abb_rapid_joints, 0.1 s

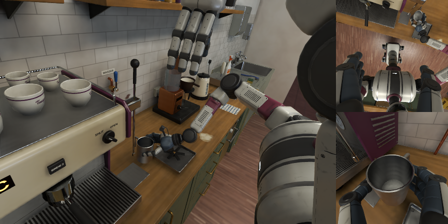R joints 101 43 36 109 -28 39 45, 619 -188 118, 82 38 -42, 42 -91 0, 76, tips 0 -49 145, 23 46 147, 0 45 147, -23 45 147. L joints 163 -1 46 51 -12 -115 129, 387 41 676, 0 0 -100, 0 -100 0, 126, tips 0 76 145, 23 -74 147, 0 -74 147, -23 -74 147. Torso joints 343. Camera 277 436 774, 32 -79 -52, -90 -43 11
T_ROB_R: MoveAbsJ [100.6,42.5,35.6,108.9,-28.4,39.4,44.8], vmax, fine, tool0;
T_ROB_R: g_MoveTo 76.4;
T_ROB_R: Set_thumb [0.0,-48.8,144.9];
T_ROB_R: Set_index [23.0,45.8,146.8];
T_ROB_R: Set_middle [0.0,45.2,146.5];
T_ROB_R: Set_ring [-23.0,44.6,146.8];
T_ROB_L: MoveAbsJ [163.1,-1.5,45.6,51.4,-12.2,-114.9,129.3], vmax, fine, tool0;
T_ROB_L: g_MoveTo 126.1;
T_ROB_L: Set_thumb [0.0,75.8,144.9];
T_ROB_L: Set_index [23.0,-74.1,146.5];
T_ROB_L: Set_middle [0.0,-74.1,146.5];
T_ROB_L: Set_ring [-23.0,-74.1,146.5];
Set_torso [342.7];

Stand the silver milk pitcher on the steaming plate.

T_ROB_R: MoveAbsJ [97.1,38.0,36.9,107.2,-26.6,43.0,44.6], vmax, fine, tool0;
T_ROB_R: g_MoveTo 61.5;
T_ROB_R: Set_thumb [0.0,-25.6,142.5];
T_ROB_R: Set_index [23.0,31.9,145.9];
T_ROB_R: Set_middle [0.0,31.4,145.6];
T_ROB_R: Set_ring [-23.0,31.2,145.9];
T_ROB_L: MoveAbsJ [163.1,-1.4,45.6,51.5,-12.2,-114.9,129.3], vmax, fine, tool0;
